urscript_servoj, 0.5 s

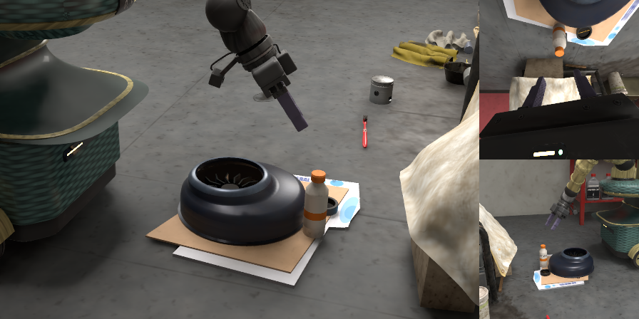R joints -52 77 -47 133 -27 -60 50, 498 80 245, 55 9 -83, -33 94 -11, 55. Torso joints 169. Camera 697 -982 692, -24 86 -44, 96 28 2
servoj([-0.9016, 1.3443, -0.8120, 2.3245, -0.4776, -1.0468, 0.8744])
rq_move(128)
set_torso([0.169])

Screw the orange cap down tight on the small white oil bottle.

halt
